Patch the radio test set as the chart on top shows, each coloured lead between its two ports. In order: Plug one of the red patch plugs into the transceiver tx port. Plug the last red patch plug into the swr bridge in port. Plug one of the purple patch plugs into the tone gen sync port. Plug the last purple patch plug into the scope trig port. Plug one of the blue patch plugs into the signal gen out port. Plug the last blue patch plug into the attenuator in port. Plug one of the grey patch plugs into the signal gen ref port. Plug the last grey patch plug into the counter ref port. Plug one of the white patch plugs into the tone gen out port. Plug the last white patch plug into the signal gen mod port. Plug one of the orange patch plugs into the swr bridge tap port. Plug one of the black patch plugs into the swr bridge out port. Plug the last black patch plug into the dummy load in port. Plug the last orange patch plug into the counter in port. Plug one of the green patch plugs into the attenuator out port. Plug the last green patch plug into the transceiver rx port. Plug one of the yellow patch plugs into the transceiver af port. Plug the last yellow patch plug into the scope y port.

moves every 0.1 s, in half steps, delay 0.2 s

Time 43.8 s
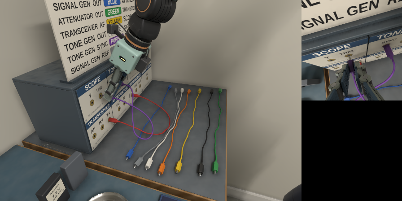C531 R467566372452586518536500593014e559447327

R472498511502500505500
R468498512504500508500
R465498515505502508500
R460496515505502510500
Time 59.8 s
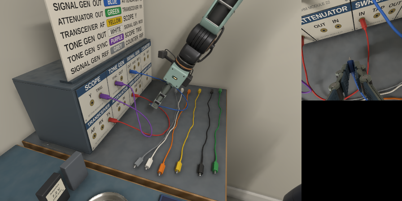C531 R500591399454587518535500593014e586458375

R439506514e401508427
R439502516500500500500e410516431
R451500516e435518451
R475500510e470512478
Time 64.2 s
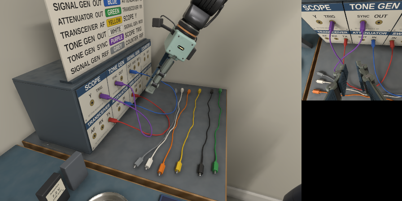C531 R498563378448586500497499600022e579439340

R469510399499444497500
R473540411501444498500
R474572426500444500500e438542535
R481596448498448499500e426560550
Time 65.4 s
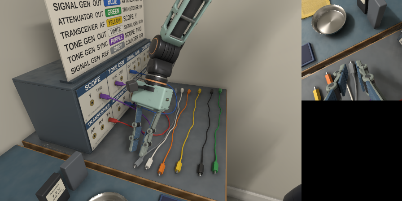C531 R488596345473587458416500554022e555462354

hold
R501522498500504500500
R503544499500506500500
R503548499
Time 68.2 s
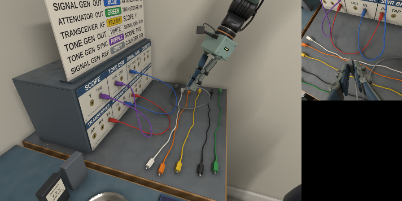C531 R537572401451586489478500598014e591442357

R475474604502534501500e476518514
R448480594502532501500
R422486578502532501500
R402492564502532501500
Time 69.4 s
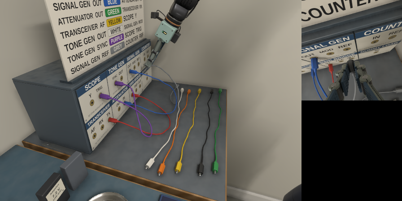C531 R497566442454587517535500593014e565459362

hold
R490502503
R483502505
R481502506
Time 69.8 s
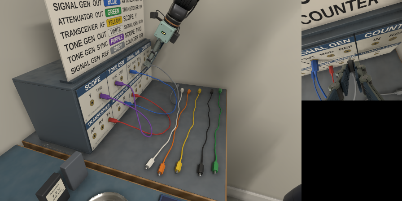C531 R497566442453586518536500593014e565460362

R483500506502498501500
R483502506
R480500508
R477500511501502503500
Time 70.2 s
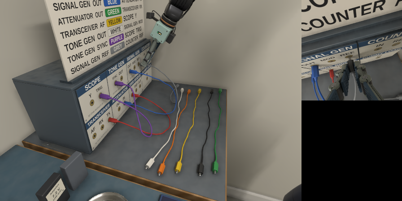C531 R493566443453586518535500594014e563462363

R470500512504502506500
R467500514
R467500514504500508500
R472500513
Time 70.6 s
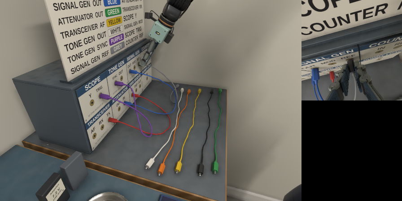C531 R491566444452586518535500594014e561464364

R474500512
R487500506504502501500
R502500501503502499500
R504500500
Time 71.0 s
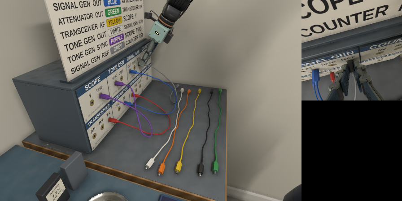C531 R491566444452586517535501594014e561465364

hold
hold
R503500499498500499510
R504500500498500499508
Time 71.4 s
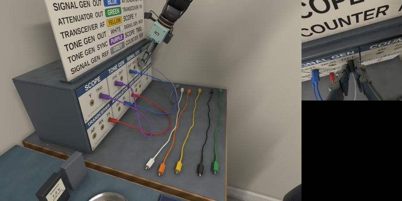C531 R491566444452586519536500593014e562463363

hold
hold
R501496498
R514470492502502501500
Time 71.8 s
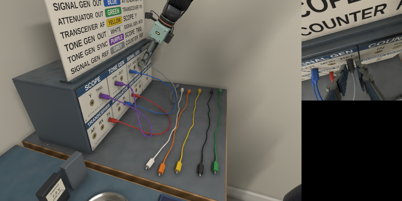C531 R492566444453586518536500593022e562463363

R532442488502508501500
R548430496500528500500
R559442509500548500500
R564476524500558500500
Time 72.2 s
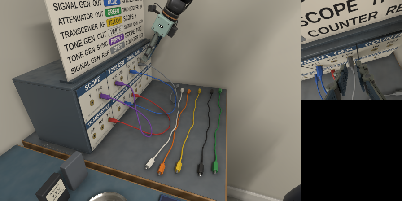C531 R496558442453586521541499591022e565458360

R570508536498560499500e475500465
R570528543498560499500e460518477
R564534541500560500500
R557538536500558500500
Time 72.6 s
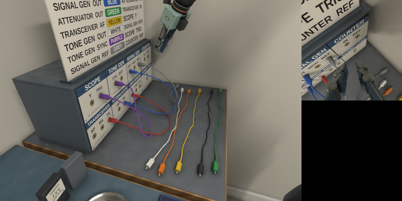C531 R511554449466586538575500566022e564452350

R553544535501558498500
R548554533501560498500
R542560530500560500500
R535570526500560500500
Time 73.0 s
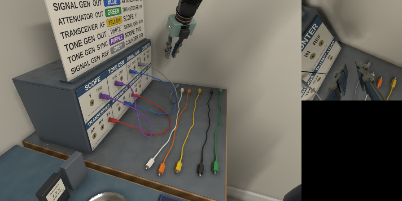C531 R523563456486586549596500528022e553460347

R528576521500558500500
R518584515500556500500
R513588511500554500500e457628512
R505578508502542501500
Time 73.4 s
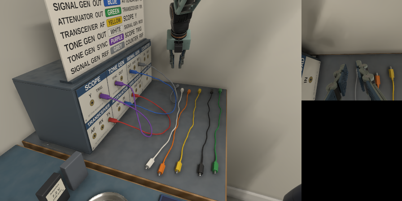C531 R531579462509587549599499483022e538481347

R500560504502530501500
R502532501501516503500
hold
hold
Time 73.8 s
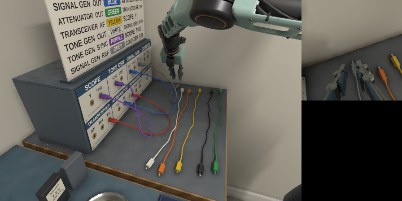C531 R532594463523586545590499456022e532504350

R500498500500500500500
hold
hold
R497528501
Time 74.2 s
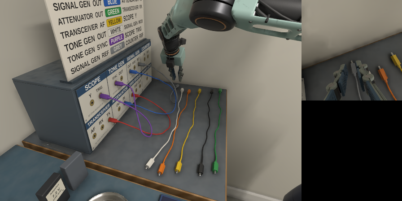C531 R532595463523586545589500455022e532505350

R497554501
R497556501
R498540499499500502477
R498524499
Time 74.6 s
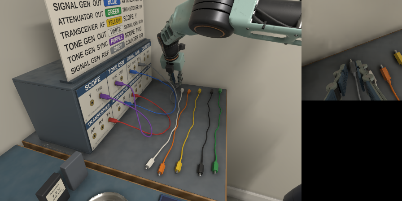C531 R532602463523586545589500455022e532508351

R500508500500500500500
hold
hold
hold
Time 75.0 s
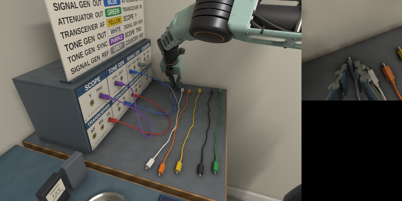C531 R532606463523587545589500455015e532511352

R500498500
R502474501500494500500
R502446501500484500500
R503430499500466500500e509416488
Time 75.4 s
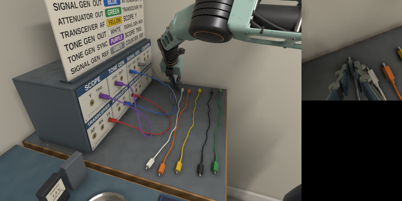C531 R532605463522587545589500455014e532511352

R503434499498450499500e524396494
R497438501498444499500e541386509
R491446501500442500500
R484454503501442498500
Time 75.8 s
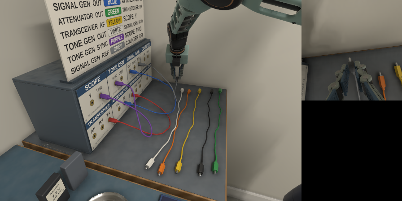C531 R532591463508587549599500483016e534494350

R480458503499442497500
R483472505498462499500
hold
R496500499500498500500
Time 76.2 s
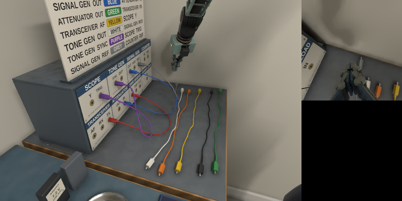C531 R528581464488587548597500525000e549472357

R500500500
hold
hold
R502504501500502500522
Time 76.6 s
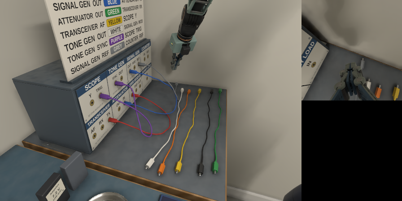C531 R528580464486587548596500527000e551470359

R508520507500516500500
R512538513500530500500
R513552516500540500500
R516552519500546500500
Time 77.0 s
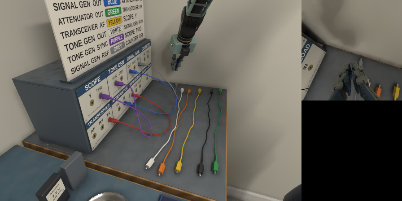C531 R529583465490587549598500519010e549472358

R513546516502542501500
R509536510502530501500
R507522505502516501500
hold
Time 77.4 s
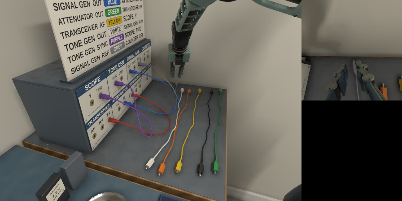C531 R532594468506587549599500489022e539490357

R500498500500500500500
hold
R499500502
hold
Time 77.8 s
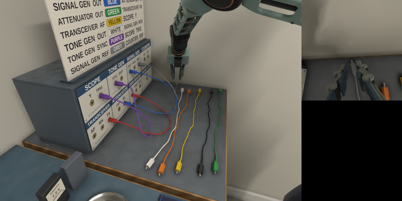C531 R533595469508587549599500485022e537495356

R500504500
R500526500
R499548502500502500500
R499550504
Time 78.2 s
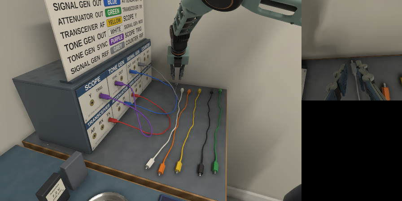C531 R533596469508587549599500485022e537495357

R500540500500502500478
R501522498
hold
hold
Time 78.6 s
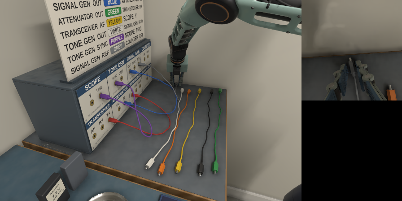C531 R533605469509587549599500483020e537501359

hold
hold
R500498500500498500500
R500474500500492500500
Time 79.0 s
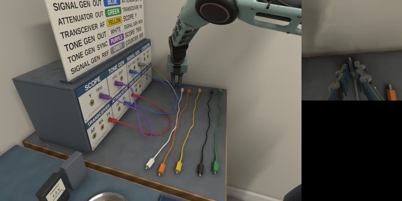C531 R533606469508587549599500483014e537502359

R500446500500486500500e510450495
R494430498500470500500
R484432496500454500500
R478440496498446499500
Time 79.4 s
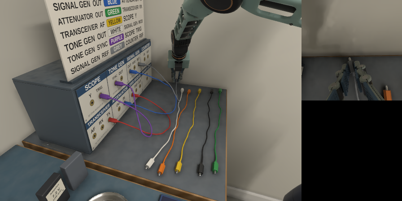C531 R532598469504587550600500492014e538496358

R474444495498442499500
R474448495500442500500
R474448497500444500500
R472450496500444500500
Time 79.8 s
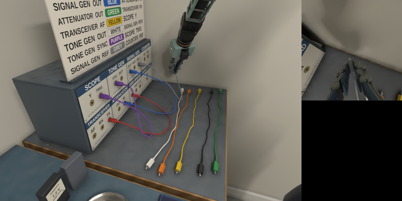C531 R527585468484587547595500532014e551476363

R469452497500442500500
R468452499498442499500
R464454499498444499500e533502527
R456460503500446500500
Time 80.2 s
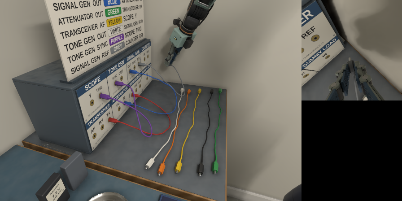C531 R521574467466586537573500568014e567466370

R453470506500450500500
R455484513500462500500
R460498515500478500500
R476504508
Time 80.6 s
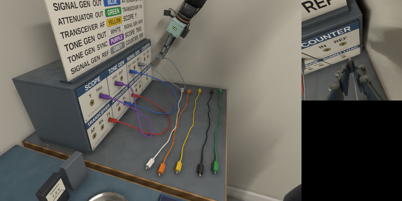C531 R511566468455587521541500591014e572469377

R490502503501498503500
hold
hold
hold
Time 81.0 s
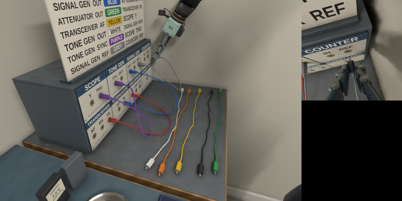C531 R507566470453586518535500594014e571475381

hold
hold
hold
hold
R490500503
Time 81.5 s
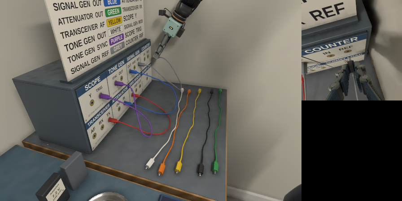C531 R507566470453586518535500594014e572475381

R483498506501500503500
R481500506
R483498505
R481498506
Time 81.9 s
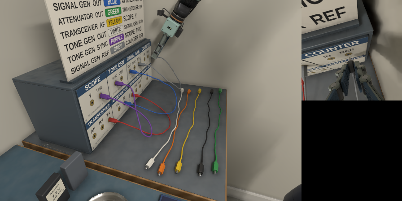C531 R505566471452586518535500594014e571476381

R480500508
R475500510501500503500
R470502512504500506500
R467502514505500508500
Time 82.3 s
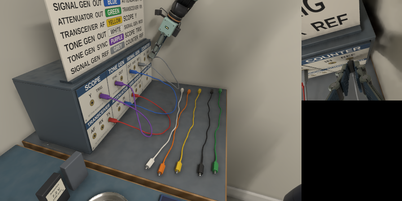C531 R502566471453586518535500594014e569480382

R463500514
R465498513504502508500
R473498509
R488498504503502503500
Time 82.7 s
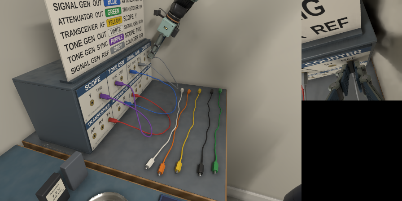C531 R501566472452586518535500594014e569482383

R503498499503500499500
R505498498500500500500
hold
hold
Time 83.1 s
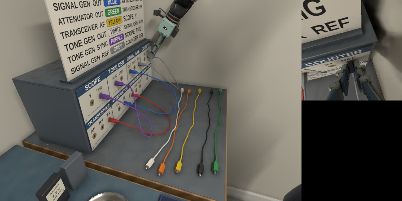C531 R501566472452586519535499594014e569480382

hold
R501498498500500500500
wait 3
R500500500
hold
hold
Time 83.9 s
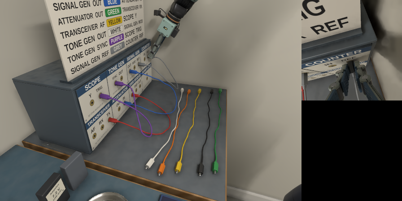C531 R501566472452586519536500593014e569480382

hold
R500500500500500500510
R500500500500500500508
hold
hold
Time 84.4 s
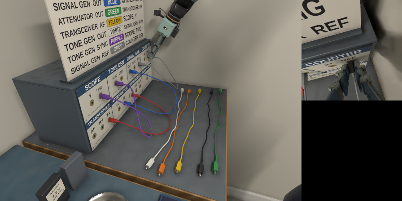C531 R501566472452586518536500593018e569480382

R501498498
R512480496
R528454489500498500500
R533438469500492500500
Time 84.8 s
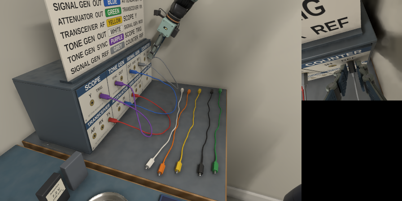C531 R501566472452586518536500593022e569480382

R527438444501482498500
R518462417499476497500
R510492397498472499500
R506512385498470499500
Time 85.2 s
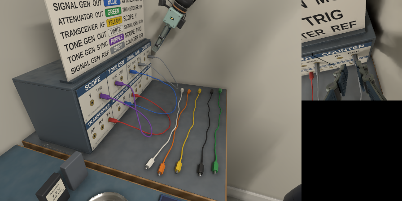C531 R506555465451586516529499596022e574467377

R505520382499468497500
R502524384499468497500
R501526383498466499500
R502526386498464499500
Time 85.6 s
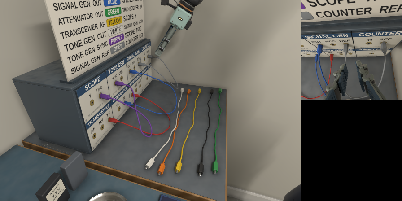C531 R508555442449586505508499600022e580455368

R501528387499464497500e502482477
R498528389499464497500e498486478
R497530386496464499500
R500530389498464499500
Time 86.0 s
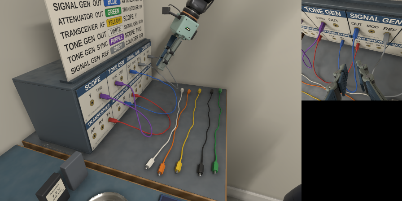C531 R509561416450586492482499598022e583448362

R498532389498464499500
R495532387499464497500
R494536389499466497500
R492538388498466499500
